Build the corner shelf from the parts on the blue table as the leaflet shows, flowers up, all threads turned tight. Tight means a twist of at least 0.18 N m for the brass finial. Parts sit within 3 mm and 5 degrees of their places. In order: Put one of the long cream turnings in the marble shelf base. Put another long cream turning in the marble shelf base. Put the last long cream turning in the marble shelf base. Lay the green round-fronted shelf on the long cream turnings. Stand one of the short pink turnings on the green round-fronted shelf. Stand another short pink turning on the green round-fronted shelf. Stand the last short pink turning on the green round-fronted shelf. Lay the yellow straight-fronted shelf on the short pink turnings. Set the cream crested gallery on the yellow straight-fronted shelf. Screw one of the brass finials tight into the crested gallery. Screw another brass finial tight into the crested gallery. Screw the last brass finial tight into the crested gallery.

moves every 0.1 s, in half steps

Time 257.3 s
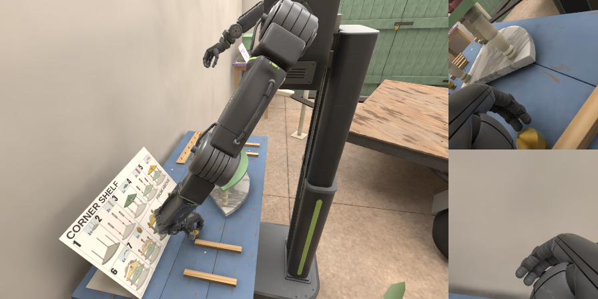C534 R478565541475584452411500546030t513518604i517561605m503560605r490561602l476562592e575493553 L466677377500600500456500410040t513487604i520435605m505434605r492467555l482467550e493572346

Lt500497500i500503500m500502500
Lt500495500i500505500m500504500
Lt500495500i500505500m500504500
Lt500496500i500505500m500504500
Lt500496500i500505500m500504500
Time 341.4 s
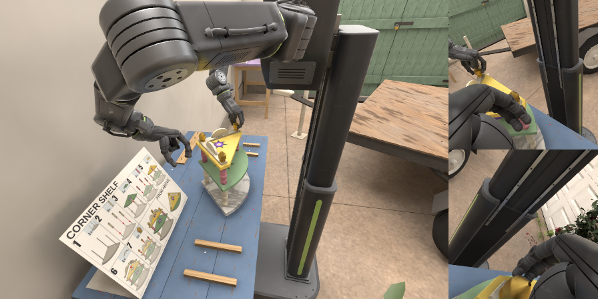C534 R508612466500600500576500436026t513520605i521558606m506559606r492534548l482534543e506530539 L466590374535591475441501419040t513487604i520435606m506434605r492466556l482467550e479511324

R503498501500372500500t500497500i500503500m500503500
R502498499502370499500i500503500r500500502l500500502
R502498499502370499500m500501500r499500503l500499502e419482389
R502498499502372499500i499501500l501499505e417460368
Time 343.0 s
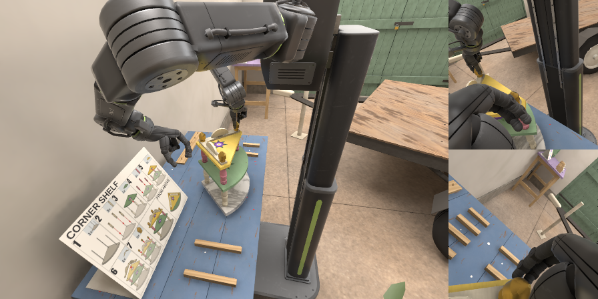C534 R508612466500600501521499598021t513522605i520555605m505556606r491534554l482533549e479521490 L466590374535591475441501419040t513487604i520435606m506434605r492466556l482467550e479511324

R503498501498508501500t500513496i499493498m500493497l501501498
R503498503498546501500t500512497r500500498l501501498e502484516
R503500503501590502500r500500498
R503498501501622502500m500493498r500500498l500500498
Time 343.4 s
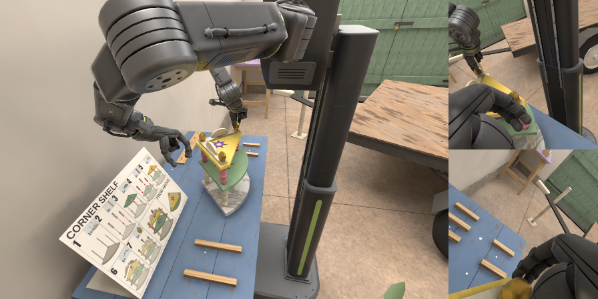C534 R508612466500600500542500591021t512522604i520555605m505556605r492534552l483534546e479520493 L466590374535591475441501419040t513487604i520435606m506434605r492466556l482467550e479511324

R503498501500636500500
R503498501498640501500t502513497r500500498l500500498
R503498501498640501500
R502500499498640501500e571534636
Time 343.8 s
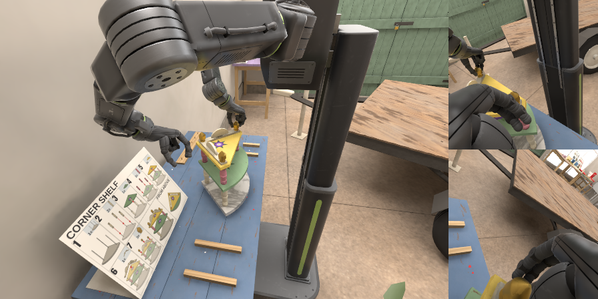C534 R508612466500600500595500532021t512522604i520555605m506556606r492534550l482534544e485523513 L466590374535591475441501419040t513487604i520435606m506434605r492466556l482467550e479511324

R503500501500640500500r500501498l500501499
R503500501500640500500
R503498501500640500500
R503498501498640501500e616524606
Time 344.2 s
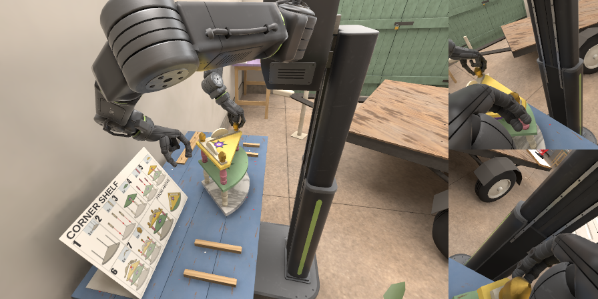C534 R508612466500600501592500461021t513522604i520555605m506556606r492535548l482535544e499527534 L466590374535591475441501419040t513487604i520435606m506434605r492466556l482467550e479511324

R501498502498634501500
R501498502498600501500r500501499l500500499
R502498499498556501500t501509498i499495499m500494498
R502498499498504501500t501503499i500498499m500497499l500501500
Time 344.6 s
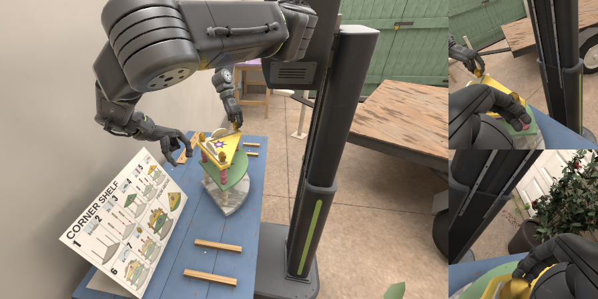C534 R508612466500600500542500409021t513523605i520555605m506557606r492536547l482535543e514529546 L467590374535591475441500419040t513487604i520435606m506434605r492466556l482467550e479511324

R500500500500462500500t500499500i500501500m500500499r500499501l500500501
R500500500501422502500t500499500m500501500r500499501
R502500499500394500500t500498500i500501500m500502500e422500439
R503498501500378500500t500497500i500501500m500502500
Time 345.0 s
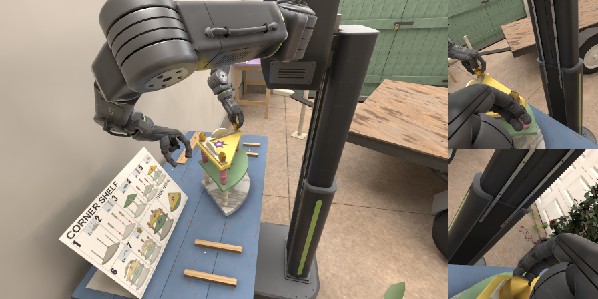C534 R508612466500600501570501429024t513521605i520558606m506558606r492535548l482535544e508530541 L466590374535591475441500419040t513487604i520435606m506434605r492466556l482467550e479511325

R503498501499372498500t500496500i500503500m500504500
R502498499500372500500e415498403
R502498499500370500500r500500502l500500501
R502498499502370499500l501499502e418474381
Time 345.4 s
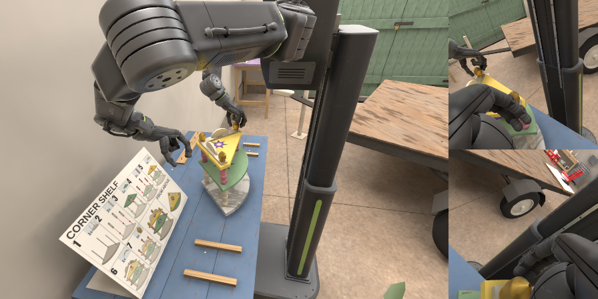C534 R508612466500600499599500486031t513518605i520561606m506562606r492535548l482535544e494530526 L466590374535591475441500419040t513487604i520435606m506434605r492466556l482467550e479511324

R502498499502370499500m500499500r500499505l500499502e417446362
R503498501503372501500l501498503e430446355
R501498504503372501500r500499504
R501500504502370499500l501499503e465470376
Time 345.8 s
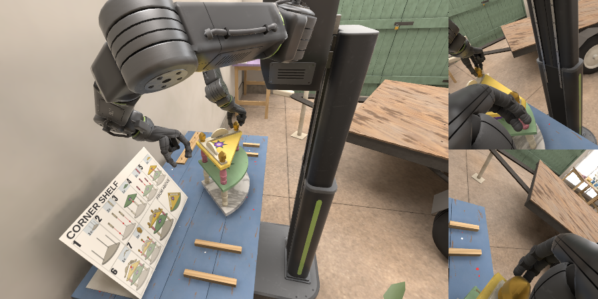C534 R508612465500600499582500558031t513517605i520561606m506561606r492534553l482533547e482522504 L466590374535591475441501419040t513487604i520435606m506434605r492466556l482467550e479511324

R503500503502376499500t500503500i500496500m500496500r500500502l500500503e479490401
R503500501502404499500t500505500i500493500m500494500
R503500501501438502500m500493500
Rt499505500i500493499m500493499
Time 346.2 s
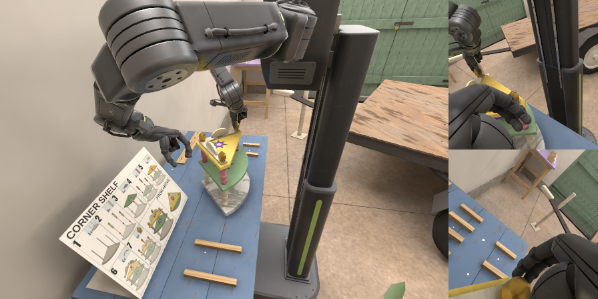C534 R508612465501600500526500597023t513520605i520556606m506557606r492534555l482533550e479521491 L466590374535591475441501419040t513487604i520435606m506434605r492466556l482467550e479511324

Rt499501500i499497499m500498499
R501498502500496500500t500506498i499496499m500497498r500500499l500500499
Rt500511497i499495499m500495498r500500498l500500498
Rt501513496i499494498m500494497r500500497l501500498
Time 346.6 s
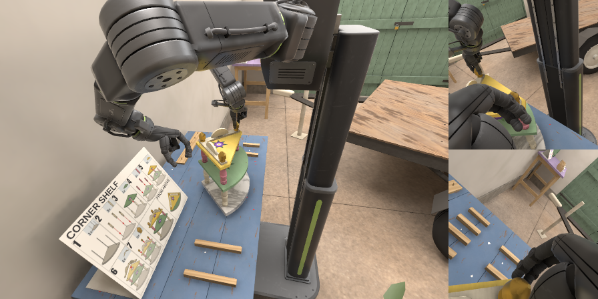C534 R508612466500600500521500598021t513521604i520555606m506555606r492534555l482533549e479521490 L466590374535591475441501419040t513487604i520435606m506434605r492466556l482467550e479511324

Rl501500498
R503500501500524500500t501513497i499493498m499493497r500500498l501501498e502498510
R503498501500570500500t501512497r500500498e504488533
R503498501501610502500r500500498l500500498
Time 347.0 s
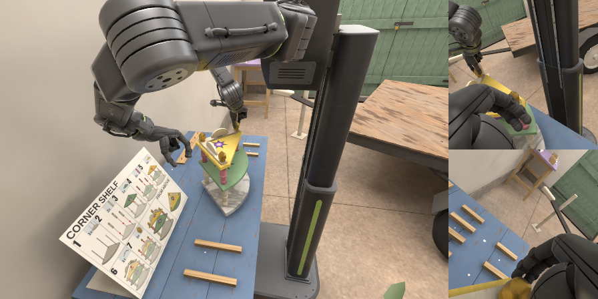C534 R508612466500600500534499594020t513522604i520554605m505555605r492534552l483533547e479520491 L466590374535591475441501419040t513487604i520435606m506434605r492466556l482467550e479511324

R503498501501632502500
R503498501498638501500m500493498r500500498l500500498
R503498501498640501500
R503498501498642501500e563528635
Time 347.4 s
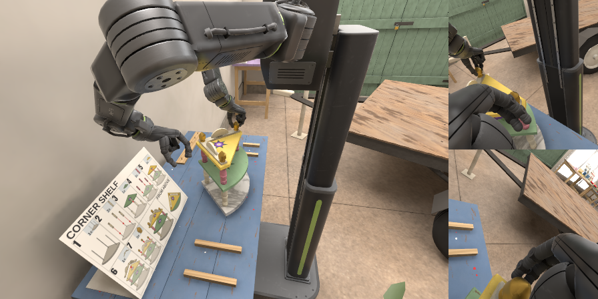C534 R508612466500600500591500542020t512522604i520554606m505555606r492533550l482533545e483522509 L466590374535591475441501419040t513487604i520435606m506434605r492466556l482467550e479511324

R503500501500642500500r500501498l500501499e582540642
R503500501500642500500
R501500502498642501500
R501498502498640501500e609520611
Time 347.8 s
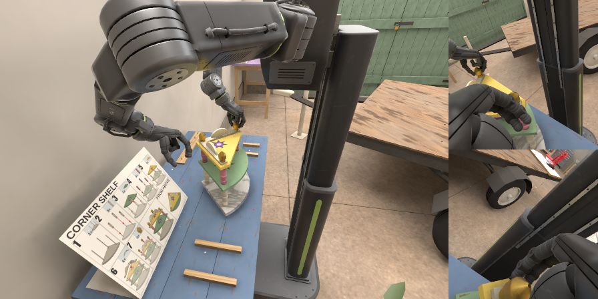C534 R508612466500600501592500461020t513522604i521554606m505555606r492534548l482534544e497527532 L466590374535591475441501419040t513487604i520435606m506434605r492466556l482467550e479511324

R501498502498640501500r499501499l500501499
R501498502498620501500
R501498502498582501500
R501498502498530501500t501506499i499496499m500496499
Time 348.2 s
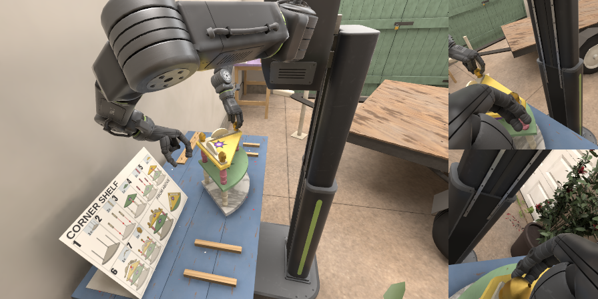C534 R508612466500600501548501413020t513522604i521555606m505556606r491535547l482535543e513529545 L467590374535591475441501419040t513487604i520435606m506434605r492466556l482467550e479511324

R501498502498482501500t500499500i500499500m500499500r501499501l500499501
R500500500500440500500i500501500m500501500
R503500501500406500500t500498500i500501500m500501500
R503500501500384500500t500497500i500501500m500502500
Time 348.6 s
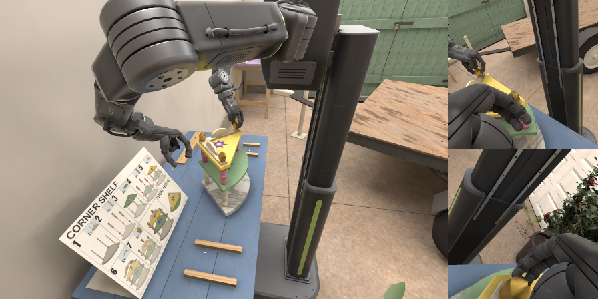C534 R508612466500600500564500423024t513521604i521557606m505558606r492534548l482534544e509530542 L466590374535591475441501419040t513487604i520435606m506434605r492466556l482467550e479511325

R504498500500374500500t500497500i500502499m500502499e412500417
R502498499500372500500t500497500i500503499m500504499
R502498499500370500500t500499500m500503500
R502498499502370499500i500503500m500502500r500500502l500500501e419484389
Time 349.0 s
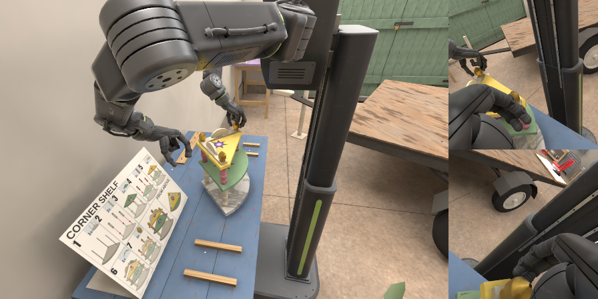C534 R508612466500600499599500486030t513518604i521560605m505561606r492534548l482534544e495530528 L466590374535591475441500419040t513487604i520435606m506434605r492466556l482467550e479511324

R502498499502370499500i499502500r499500503l501499503e416458371
R502498499502372499500i499501500r499499503l500499502e422442358
R503498501502372499500r499500505l501498503
R501498504503370501500e459468377
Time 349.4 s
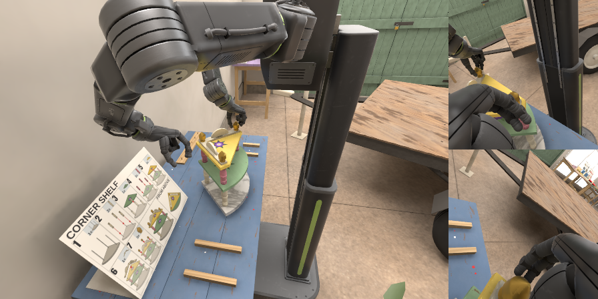C534 R508612465500600499582500558031t513518604i520562605m505562606r492533552l482533546e482523507 L466590374535591475441501419040t513487604i520435606m505434605r492466556l482467550e479511324

R501500504503370501500l501499502
R503500503500388500500t500504500i500495500m501494500r500500502l500501503e484494416
R503500501500422500500l500501502
R503500501500456500500t500504500i500495500m500494500
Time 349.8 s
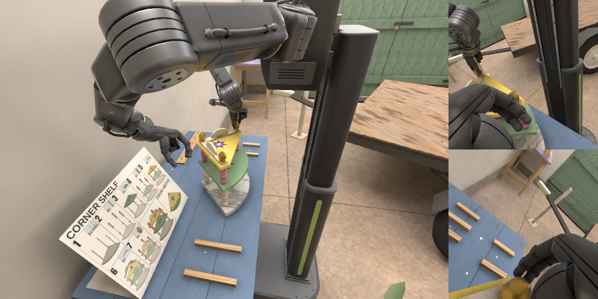C534 R508612465501600500529500596025t513520604i520558605m505558606r491534555l482533550e479521492 L466590374535591475441501419040t513487604i520435606m506434605r492466556l482467550e479511324

Rt500499500i500495500m500494499
Ri500495500m500499499
Rt499501500i500499500m500498499
Rt500507499i500499499m500497499r500500499
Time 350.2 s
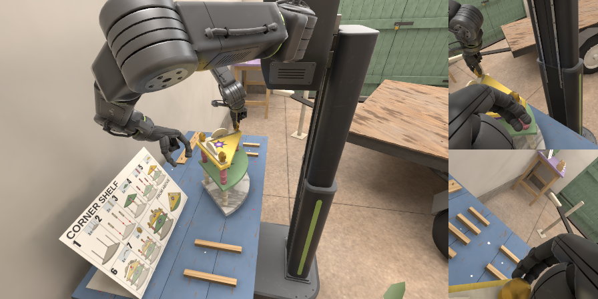C534 R508612466500600500521500598024t513519604i520555606m505556605r491534556l482533550e479521490 L466590374535591475441500419040t513487604i520435606m506434605r492466556l482467550e479511324

Rt500512498i499497499m500495499r500500497l500500498
Rt501513497i499495499m500494498
Ri499495499m500493498l501500498
R503498503500524500500i499494498m500492497r500500498l501501498e500490506
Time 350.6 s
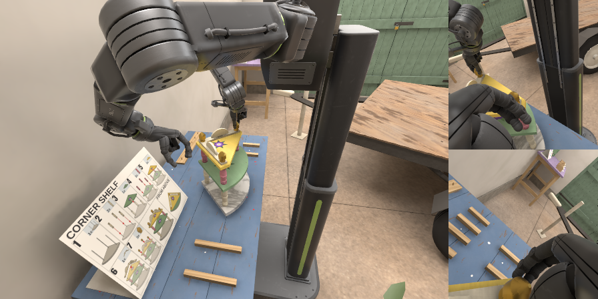C534 R508612465500600500521500598021t513522604i520556605m506556606r491534553l482533548e479521490 L466590374535591475441501419040t513487604i520435606m506434605r492466556l482467550e479511324

R503498503501568502500r500500498e503486531
R503500501501608502500t500508498i500496499m499494498r500500498l500500498
R503500501500630500500r500500498l500500498
R503500501498638501500t501510498r500500498
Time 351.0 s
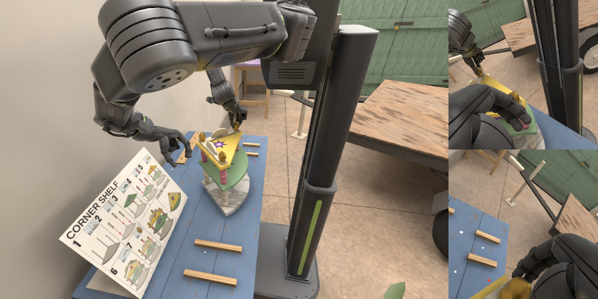C534 R508612466500600501566499575021t513521604i520555605m505556606r492534551l482534546e480521499 L466590374535591475441501419040t513487604i520435606m506434605r492466556l482467550e479511324

R503500501498640501500t501511498i499495499m500493498r500500498l500500498
R502498499498640501500t501512497r500501498
R502498499500640500500l500501498e581540639
R501500502500640500500i499494498m499492497
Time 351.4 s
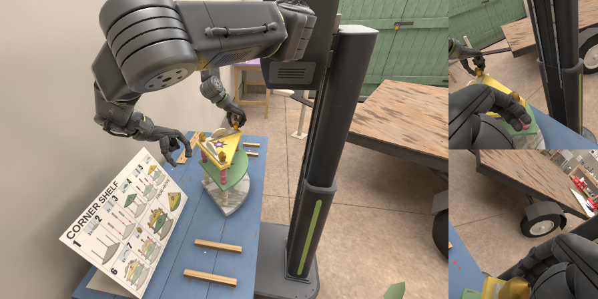C534 R508612465500600501600500502021t513522604i520556605m506556606r492534548l482534544e489525521 L466590374535591475441501419040t513487604i520435606m506434605r492466556l482467550e479511324

R503500501500642500500r500501499
R503500501498640501500t500511497i499495498m499493497e609520611
R501500502499640503500t501512497i499494498m500492497r500501499
R501498502498618501500i499495499r500501499
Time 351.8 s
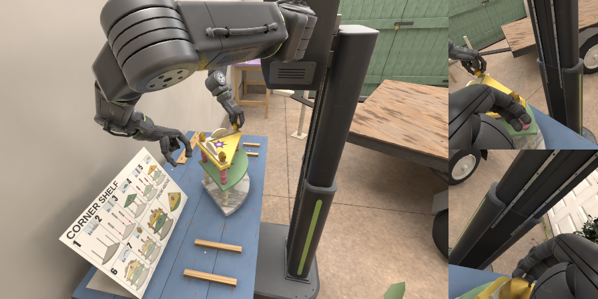C534 R508612466500600501568501427021t513522604i520555605m505556606r492535547l482535543e507529540 L467590374535591475441501419040t513487604i520435606m506434605r492466556l482467550e479511324

R501498502498580501500i499494499
R500498500498530501500t501506499i499497500m500496499
R500498500498482501500t500499500i500500499m500499500r500499500
R500500500500440500500i500501500m500501500
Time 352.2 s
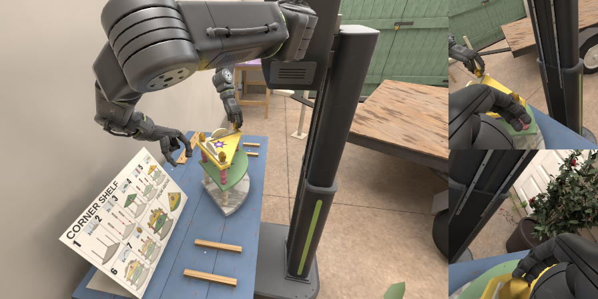C534 R508612466500600500544500410022t513522604i520556606m505557606r492536547l482535543e514529545 L467590374535591475441500419040t513487604i520435606m506434605r492466556l482467550e479511324

R503500501500406500500t500498500
R503500501500384500500t500498500i500501500m500502500
R504498500500374500500t500497500i500502499m500502499e411500416
R504498499500370500500i500503499m500502499
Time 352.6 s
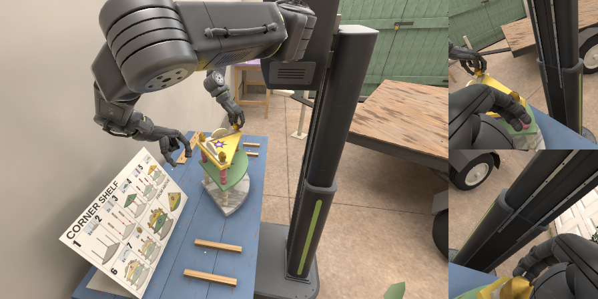C534 R508612466500600500587500451027t513520604i520559605m505559606r492535547l482535543e502530536 L466590374535591475441500419040t513487604i520435606m506434605r492466556l482467550e479511324

R502498499500370500500i500502500r500500501
R502498499502370499500m500502500r500498502l500499503e419484389
R502498499502370499500m500501500r500499505e416458371
R502498499502370499500t499499500r500499504l500499505e422444358
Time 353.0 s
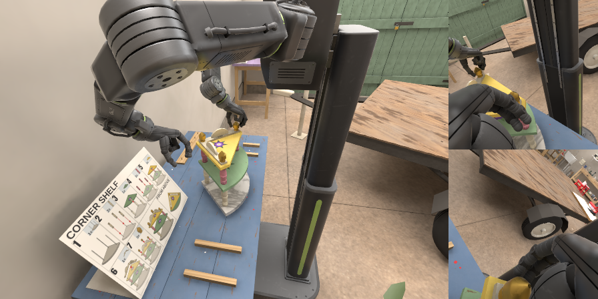C534 R508612465500600499597500524030t513518604i521561605m505561605r492533549l482534545e488528518 L466590374535591475441500419040t513487604i520435606m506434605r492466556l482467550e479511324

R501498502503372501500
R501498502503372501500r500501503e458466375
R501500504503370501500r500501503l500500501
R503500503502388499500t500505500i499495500m500495500r500500503l501499502e483494419
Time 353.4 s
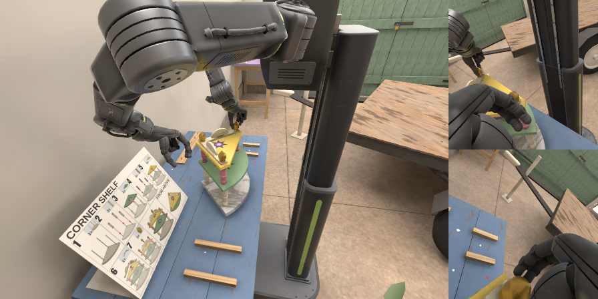C534 R508612465500600500554500584031t512517604i521561605m505561605r492534554l482533548e480521497 L466590374535591475441501419040t513487604i520435606m506434605r492466556l482467550e479511324

R503500503500422500500
R503500501500456500500t500505500i500495500m500495500
Rt500502500i500495500m500495500
Rt500503499i500499499m500498499
